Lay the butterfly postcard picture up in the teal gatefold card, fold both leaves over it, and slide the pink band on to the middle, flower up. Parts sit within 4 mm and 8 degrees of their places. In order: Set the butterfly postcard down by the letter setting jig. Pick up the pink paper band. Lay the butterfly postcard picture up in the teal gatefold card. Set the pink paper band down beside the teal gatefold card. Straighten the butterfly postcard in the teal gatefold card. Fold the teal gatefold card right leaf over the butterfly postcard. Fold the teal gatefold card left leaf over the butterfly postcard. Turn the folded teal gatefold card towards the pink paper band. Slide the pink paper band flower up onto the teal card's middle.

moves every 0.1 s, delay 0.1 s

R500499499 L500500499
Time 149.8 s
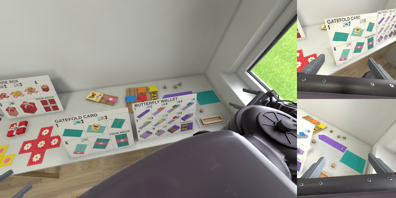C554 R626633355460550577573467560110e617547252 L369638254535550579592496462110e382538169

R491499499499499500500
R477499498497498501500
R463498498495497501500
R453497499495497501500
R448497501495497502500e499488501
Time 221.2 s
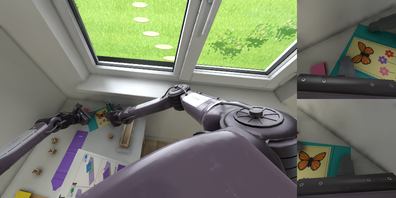C554 R433674358465563569581483556000e531594323 L404674349533571562577517439000e389581242

R500504498 L500501503
L500500503
hold
L499501502
hold
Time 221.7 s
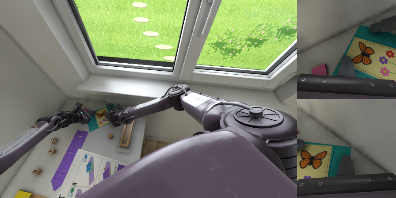C554 R433674359465563570581483556000e531594323 L403674350533571562577517439000e390581244

hold
hold
L500499500
L500496500
L500492500
L502489499500501500500
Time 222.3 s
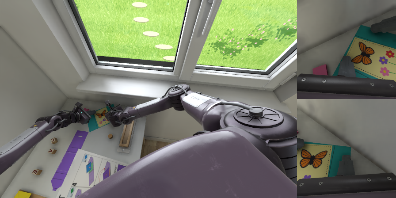C554 R433674358465563569581483556000e531594323 L403673350533571562577517439000e390581244

L508489489498505498500
L516491477496508496500
L522496467495510495500
L526501462494511494500
L524506465494511494500
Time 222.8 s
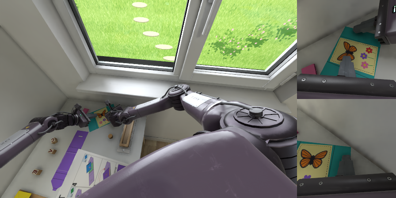C554 R433674358465563569581483556000e531594323 L409669341543572555571511431000e385577239

L519509473495510495500
L510508485497506497500
L504506495
L501504499
hold
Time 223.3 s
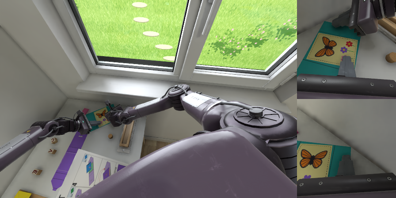C554 R433674358465563569581483556000e531594323 L417673330554572543562501421000e384577237

L500501500
L500502500
hold
L499502499
hold
L498502499
L497502499
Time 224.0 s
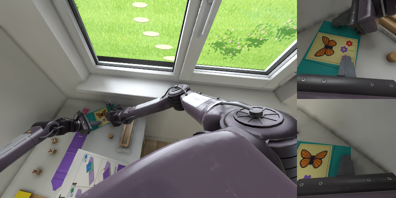C554 R433674358465563569581483556000e531594323 L417674330555572543561501421000e384577238

L496502499
hold
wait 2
R501501498
R501497498
R501493498
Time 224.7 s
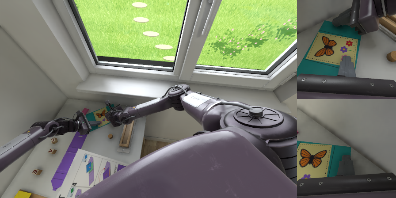C554 R433674358465563569581483556000e531594323 L416674330555571543561501421000e384577238

R502490498
R508490494498503498500
R514492488495506496500
R521496482494507495500
R525500479494507494500
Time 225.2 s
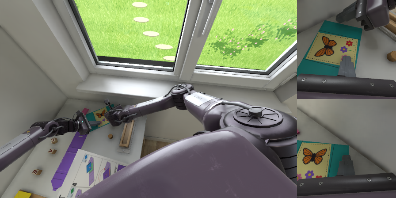C554 R437669355470567568582483554000e535594323 L417674330555571543561501421000e385577237

R523506481495507494500
R517509486495507495500
R509508492497505497500
R503505497
R500503500
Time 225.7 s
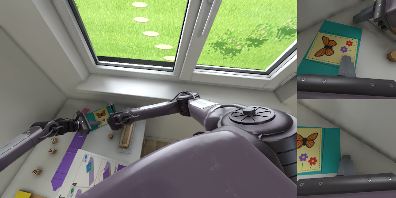C554 R446672347484575564587479546000e540600318 L416674330555571543561501421000e384577237

R500503501
R501503500
R501502499
hold
hold
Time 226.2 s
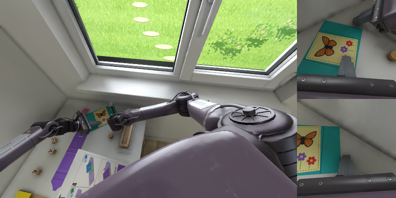C554 R446674347484575564587479545000e539600318 L416674330555571543561501421000e384577237

R498501497
R495500496 L500503499
R494500495
R496499497
R498498498
R498497498
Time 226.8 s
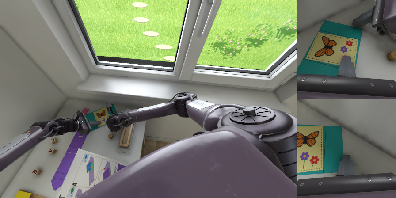C554 R445674346485575565587479545000e537600318 L416674330555571543561501421000e385577238

R498496498500499500500
R498495498500499499500 L500504499
R497492498501500498500 L500505499
R496490497502500497500 L500506498
R495490497
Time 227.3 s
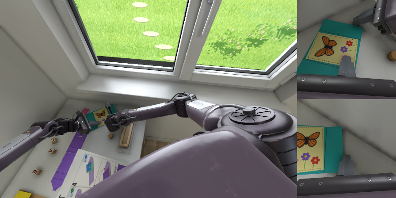C554 R444672346487575565586476545000e536600318 L416674330555571543561501421000e384577238

R495491496501499499500
R495493497500499499500
R497496498
R503500501497500505500
R509504503496500509500
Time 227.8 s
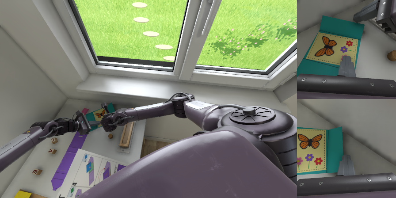C554 R443668346489574567585472545000e535601317 L416674330555571544561501421000e384577238

R510509504495500511500
R507512503495500510500
R503511501495500508500
R500509500496500507500
R500505500
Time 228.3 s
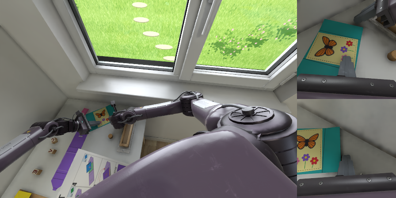C554 R446673347476577560588491546000e544600319 L416674330555571544561501421000e384577238

hold
hold
R498499499500500501500 L501507499
R495500498499500502500 L501508499
R495501498499500502500
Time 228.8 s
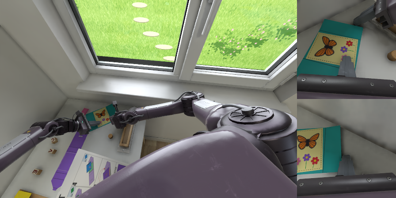C554 R446674347473577559589495546000e545600319 L416674330555571544561501421000e384577238

R497500498499500502500
R497497498499500503500
R496495498499500503500
R496493498498499503500
R495490498497499505500
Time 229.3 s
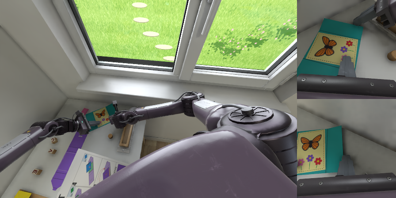C554 R444673346471576558589500546000e545600319 L415674330555571544561501421000e384577238

R494490497496500507500
R493491496495500509500e510503496
R493493496495499511500e511503496
R492494495496499510500
R490494494499497506500
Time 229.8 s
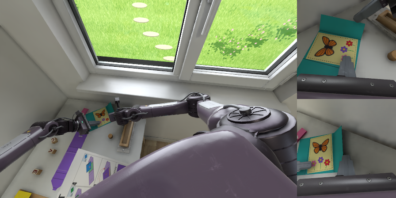C554 R442668345459575551588517545000e550601318 L415674331555571544561501421000e384577239

R488494493503495501500
R486493493505494499500
R486494491505494498500
R486497491505495498500
R486501490505494498500
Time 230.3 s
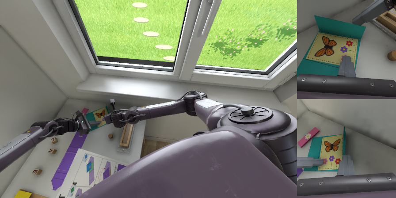C554 R435665341454572552583514554000e547599319 L416674331555571544561501421000e385577238

R488505491506494499500
R491508492506494499500
R494510493505495498500
R496510494505495498500 L502507498
R499509496505494498500 L502500498498498501500
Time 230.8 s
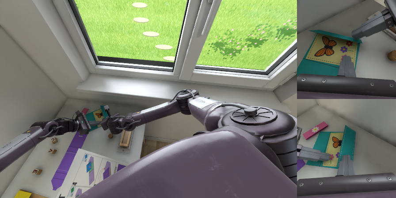C554 R429668337451568554577506563000e540598321 L416674331555571544561501421000e385577238

R501508498505494499500 L501492499498494502500
R502505499 L499490500497489503500
R503503498501499500500 L495491500497485504500
R503503498 L493494499497483504500
R502504499 L491497499497482503500
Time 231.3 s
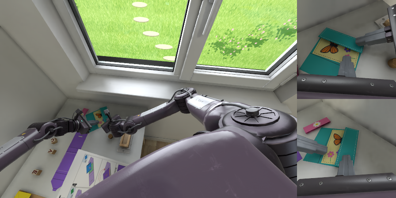C554 R429672335448566554572501569000e538597321 L414671330543576549575500434000e382576232

R501504500 L489498500497482503500
R501504500 L489499499496482504500
R501504500 L489498500496482504500
R502505499 L490499499496482504500
L489499499497482504500
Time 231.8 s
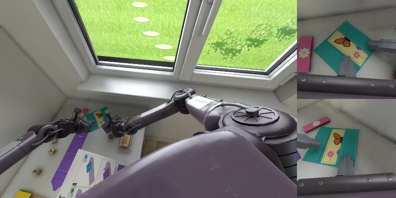C554 R429673335447565555572501569000e538597321 L408670330520581555593502463000e380576228

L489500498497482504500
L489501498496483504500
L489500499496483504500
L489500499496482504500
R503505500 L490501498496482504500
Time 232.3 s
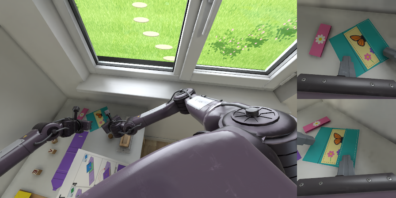C554 R429673335447565555573501569000e537597321 L401670329496586551600508496000e381577228

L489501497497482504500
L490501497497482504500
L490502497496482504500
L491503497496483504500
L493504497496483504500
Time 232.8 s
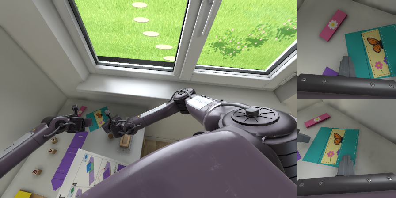C554 R429673335447565555572501569000e537597321 L395671328473588540595515529000e384580233

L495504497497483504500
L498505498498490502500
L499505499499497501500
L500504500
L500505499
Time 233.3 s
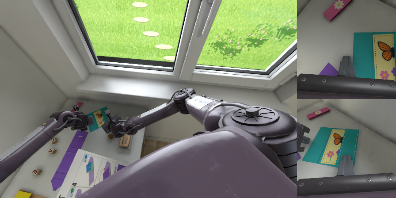C554 R429673335447565555572501569000e537597321 L393674327463588531587521545000e389584239

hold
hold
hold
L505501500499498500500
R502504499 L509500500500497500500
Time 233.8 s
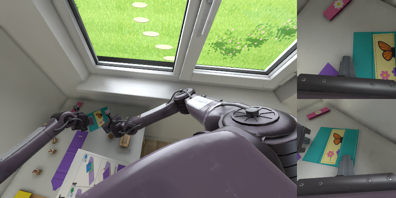C554 R429673336447565555573501569000e537597321 L393674327463588530586521546000e389585239

L510500501
L507500501
L504499500
L504498500
L503496501499500500500
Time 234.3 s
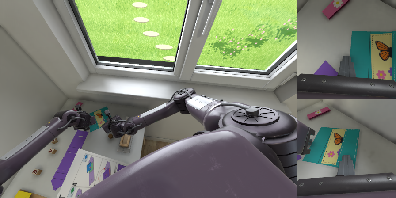C554 R429673335447565555572501569000e538597321 L396674327462587530585521548000e391586240

L504494501499500501500
R503506500 L504492501499501502500
R503507500 L505490501498501503500
R503507499 L506490502498500503500
L506491503499500502500
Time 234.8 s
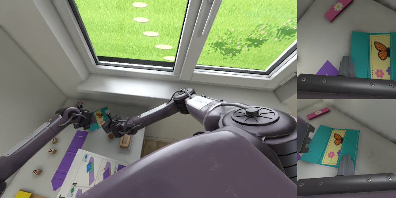C554 R429673336447565555573501569000e537597321 L396671328458587527584526547000e392585243

L506493502
L504495501
L498500498502501495500
L493504495505501491500
L492509495506500490500
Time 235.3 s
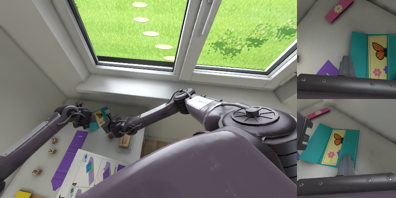C554 R429673336447564555573501569000e537597321 L397669328459587527585525547000e391585242

L494512497505500490500
L498511499504500491500
L500509500504500493500
hold
hold
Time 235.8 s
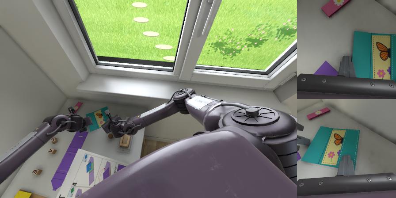C554 R429673336447564555573501569000e537597321 L394675327474590536587506549000e387585234

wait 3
L500500499
L500500500
hold
L500500500
hold
hold
L504500501501500499500
R503508499 L507500502501500498500
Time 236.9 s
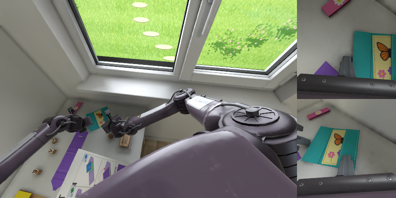C554 R429673336447564555573501569000e537597321 L394675327474590536587505549000e386585234

L508500503501500498500
L506500503501500498500
L504498502501500498500
L504495502501500497500
L505492503502500497500
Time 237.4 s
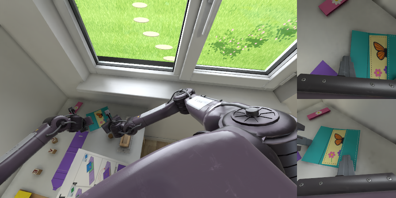C554 R429673336447564555573501569000e537597321 L396674328477590538587502549000e387585234

L506490503503501496500
L507490503504501493500
L508492503505500491500
L509493504506500490500
L510493505506502490500
